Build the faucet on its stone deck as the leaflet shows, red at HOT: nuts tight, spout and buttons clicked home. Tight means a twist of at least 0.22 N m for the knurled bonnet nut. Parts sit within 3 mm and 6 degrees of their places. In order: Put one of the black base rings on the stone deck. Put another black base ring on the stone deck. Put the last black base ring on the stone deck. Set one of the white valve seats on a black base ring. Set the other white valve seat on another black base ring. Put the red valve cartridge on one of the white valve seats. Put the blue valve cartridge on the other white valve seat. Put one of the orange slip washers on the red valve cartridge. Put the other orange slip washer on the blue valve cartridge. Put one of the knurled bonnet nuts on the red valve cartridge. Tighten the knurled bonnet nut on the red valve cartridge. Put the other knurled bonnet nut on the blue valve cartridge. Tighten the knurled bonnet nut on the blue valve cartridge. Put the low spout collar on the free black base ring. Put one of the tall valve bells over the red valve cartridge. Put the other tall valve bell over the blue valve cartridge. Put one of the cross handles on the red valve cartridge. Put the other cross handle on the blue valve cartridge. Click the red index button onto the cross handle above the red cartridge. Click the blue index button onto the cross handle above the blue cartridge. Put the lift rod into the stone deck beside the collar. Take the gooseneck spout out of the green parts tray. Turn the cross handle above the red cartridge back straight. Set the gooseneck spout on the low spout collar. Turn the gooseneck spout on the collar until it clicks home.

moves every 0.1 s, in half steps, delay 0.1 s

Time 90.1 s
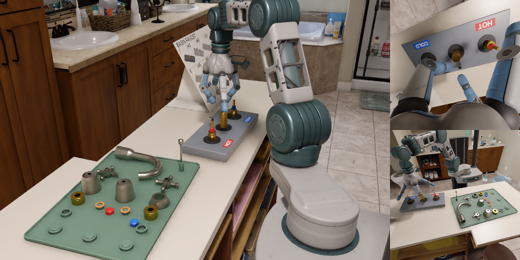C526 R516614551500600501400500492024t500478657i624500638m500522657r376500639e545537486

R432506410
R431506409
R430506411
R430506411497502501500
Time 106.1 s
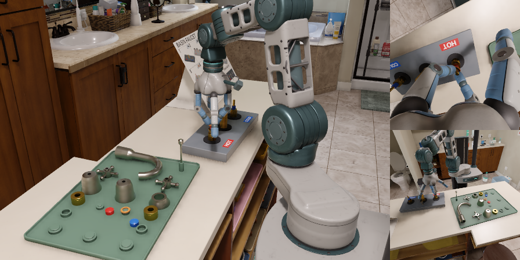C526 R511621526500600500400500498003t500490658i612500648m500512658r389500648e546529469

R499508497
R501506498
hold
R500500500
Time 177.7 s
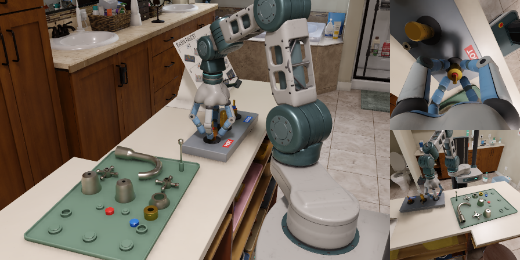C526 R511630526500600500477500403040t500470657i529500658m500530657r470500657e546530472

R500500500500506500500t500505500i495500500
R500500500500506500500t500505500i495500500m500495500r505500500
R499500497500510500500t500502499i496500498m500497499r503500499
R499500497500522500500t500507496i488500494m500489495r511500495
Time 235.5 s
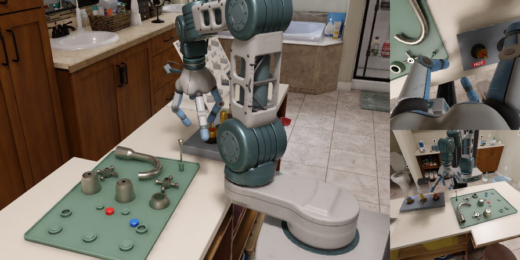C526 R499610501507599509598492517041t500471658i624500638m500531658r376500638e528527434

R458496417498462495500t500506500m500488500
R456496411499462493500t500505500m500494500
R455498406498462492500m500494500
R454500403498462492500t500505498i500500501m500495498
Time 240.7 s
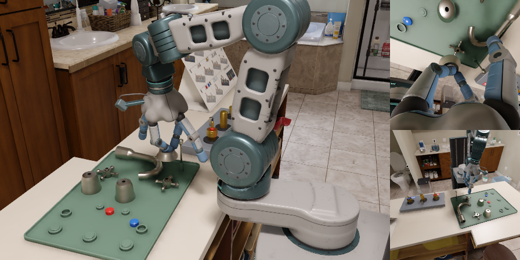C526 R484611468510599514559483579000t500491657i598500656m500510657r403500656e533528419

R551500604
R552502602
R550502601
R551500604
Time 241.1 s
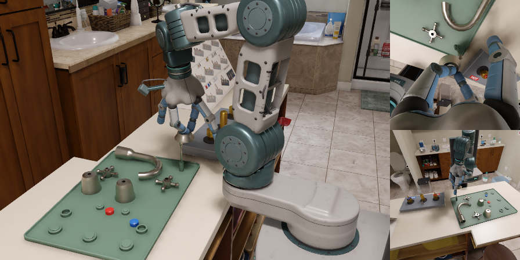C526 R494610490511599513559483579000t500491657i598500656m500510657r403500656e532527429

R549500603
R550500601
R550500601
R550500601
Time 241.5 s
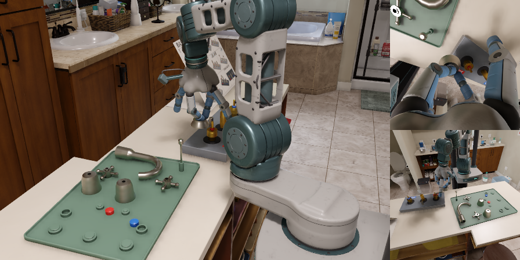C526 R505610512511599513559483579000t500491657i598500656m500510657r403500656e530527443

R550502601
R550502601
R546502597
R542502588
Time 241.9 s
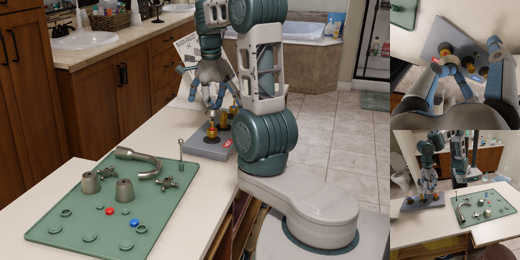C526 R516611534511599513559483579000t500491657i598500656m500510657r403500656e531529460

R534506572502500501500
R527512555
R515516531
R507514513
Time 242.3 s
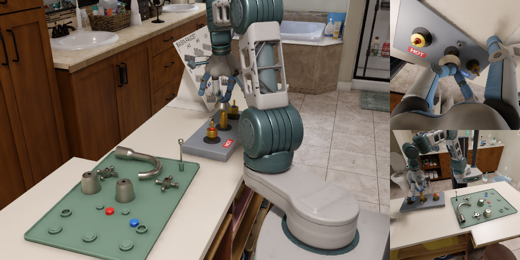C526 R523612550511599513559483579000t500491657i598500656m500510657r403500656e532533474

R501508503
hold
hold
hold
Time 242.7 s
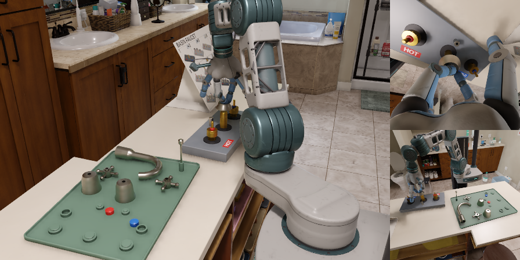C526 R524614552510599514559483579000t500491657i598500656m500510657r403500656e532534475

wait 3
R500502500
R501506498
R501510498
R501510498
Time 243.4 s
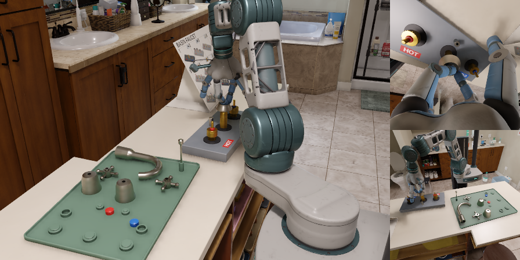C526 R524615552511598514559483579000t500491657i598500656m500510657r403500656e532534475

R501512498
R501512498
R500510500
R502510501
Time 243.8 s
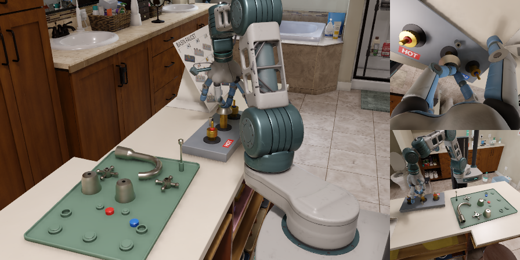C526 R524618552510598514559483579000t500491657i598500656m500510657r403500656e532534475

R502508501
hold
hold
Rt500508496m500486492
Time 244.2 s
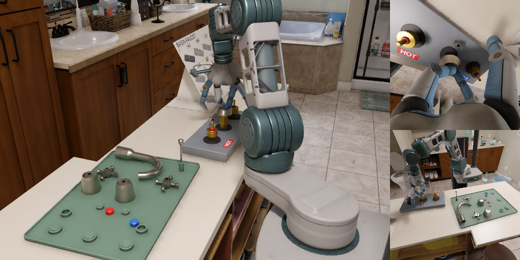C526 R524619552510598514559483579000t500491657i598500656m500510657r403500656e532534476

Rt500502499m500497498
Rt500498500m500502500
Rt500496500m500504500
Rt500495500m500504500
hold
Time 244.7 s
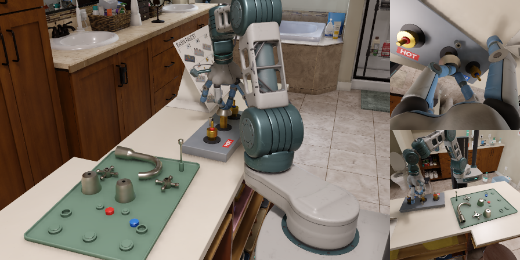C526 R524619552510598514559483579004t500489657i598500656m500512657r403500656e532534476

hold
hold
R498496499t500498501
R494482494
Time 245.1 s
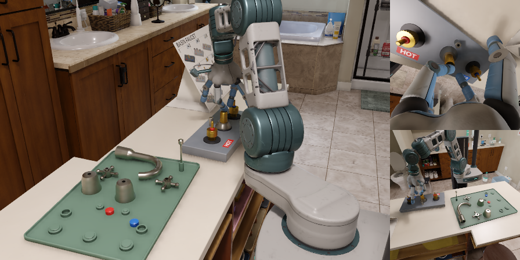C526 R525619552510599514559483579010t500486657i598500656m500515657r403500656e532534476

R484470487500498500500i506500497r494500497
R461468466497494501500i516500491r484500491
R438476447496490500500i518500489r482500489
R422490434496486500500i517500489r483500489
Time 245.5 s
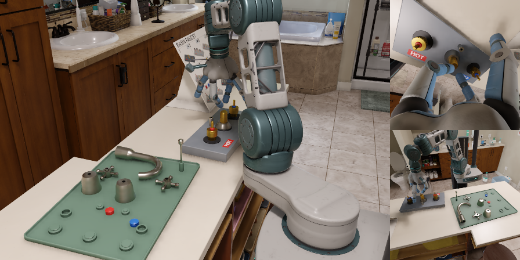C526 R519613547510599513557484581011t500485657i606500651m500515657r394500651e531533472

R414502427496484500500t500499500i512500491r488500491
R414506427496484500500i509500493m500501500r491500493
R414508427495484502500i506500495r494500495
R414508427495482502500
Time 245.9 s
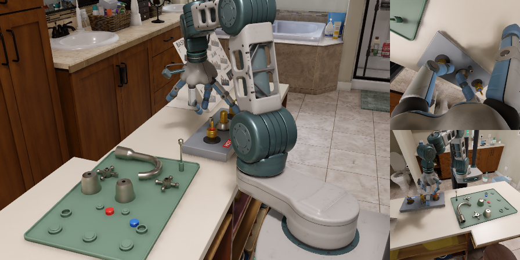C526 R501614531508599511547486587013t500484657i621500641m500516657r379500641e526531462

R414508427495480502500i502500498r498500498
R413508425493480501500
R415508426493480501500
R414508427495480502500
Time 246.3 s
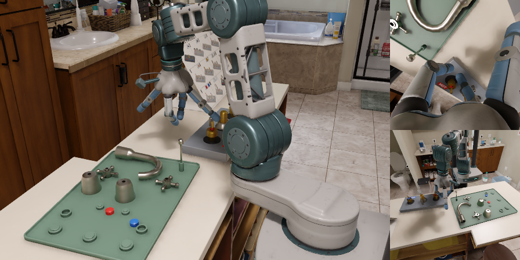C526 R482615515506599508534490593013t500484658i624500638m500516658r376500638e520530455

R414508427494480503500
R414506427494480503500
R416506428494480503500
R414508427495480502500
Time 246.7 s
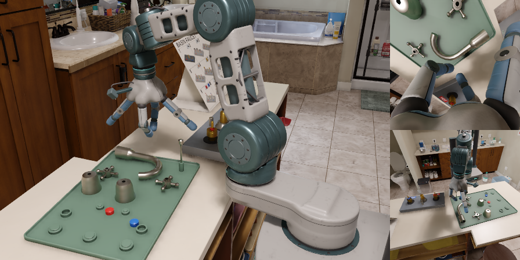C526 R464617499504600505520494598013t500484658i624500638m500516658r376500638e513530450

R414508427496480503500
R414508427495482504500
R417508426495484504500
R418512429496484503500
